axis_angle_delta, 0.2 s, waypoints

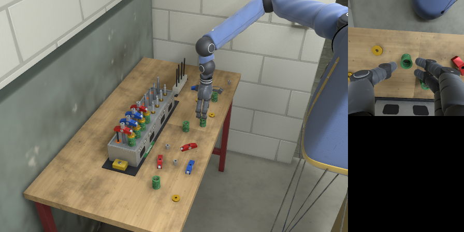R 642 -293 80, 0 1 -100, -4 100 1, 41, tips 0 -33 176, 15 31 178, -15 31 178. Base. Camera 251 1156 1162, 29 -75 -60, -93 -36 0

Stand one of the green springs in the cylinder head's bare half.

position: 0.2 -0.1 -2.2; rotation: 0.08 -0.96 -0.26 0.1; gripper: 4.1; thumb: 0.0 -0.1 0.0; index: 0.0 0.1 0.0; middle: 0.0 0.1 0.0
base: 0.0 0.0 0.0
